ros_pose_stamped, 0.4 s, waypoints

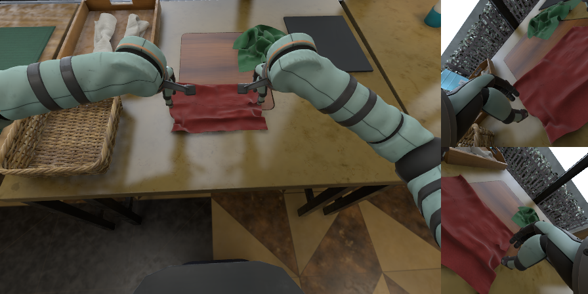R 582 -125 68, 0 0 -100, 100 0 0, 30, tips 12 18 105, 18 60 105, 3 60 105. L 583 96 66, 0 0 -100, -100 0 0, 30, tips 13 -18 104, 18 -60 105, 3 -60 105. Base. Head -3 46. Camera 206 -4 484, 48 -4 -88, -5 -100 1
right_pose: {position: {x: 0.5823, y: -0.1253, z: 0.0676}, orientation: {x: -0.707, y: -0.707, z: -0.003, w: 0.001}}
right_gripper: {position: 0.0296}
right_thumb: {thumb_x: 0.0124, thumb_y: 0.0181, thumb_z: 0.1045}
right_index: {index_x: 0.0176, index_y: 0.0604, index_z: 0.1054}
right_middle: {middle_x: 0.0031, middle_y: 0.0602, middle_z: 0.1049}
left_pose: {position: {x: 0.5832, y: 0.0960, z: 0.0662}, orientation: {x: 0.708, y: -0.706, z: 0.000, w: 0.001}}
left_gripper: {position: 0.0296}
left_thumb: {thumb_x: 0.0130, thumb_y: -0.0181, thumb_z: 0.1043}
left_index: {index_x: 0.0177, index_y: -0.0604, index_z: 0.1053}
left_middle: {middle_x: 0.0032, middle_y: -0.0602, middle_z: 0.1050}
base: {forward: 0.0000, left: 0.0000, turn_left: 0.000}
head: {pan: -0.052, tilt: 0.801}

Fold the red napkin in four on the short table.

right_pose: {position: {x: 0.5643, y: -0.1264, z: 0.0628}, orientation: {x: -0.707, y: -0.707, z: 0.000, w: 0.002}}
right_gripper: {position: 0.0294}
right_thumb: {thumb_x: 0.0127, thumb_y: 0.0186, thumb_z: 0.1047}
right_index: {index_x: 0.0172, index_y: 0.0602, index_z: 0.1057}
left_pose: {position: {x: 0.5652, y: 0.0969, z: 0.0624}, orientation: {x: 0.708, y: -0.706, z: -0.002, w: 0.002}}
left_gripper: {position: 0.0295}
left_thumb: {thumb_x: 0.0130, thumb_y: -0.0182, thumb_z: 0.1043}
left_index: {index_x: 0.0177, index_y: -0.0604, index_z: 0.1054}
left_middle: {middle_x: 0.0032, middle_y: -0.0603, middle_z: 0.1050}
base: {forward: -0.0001, left: 0.0000, turn_left: 0.000}
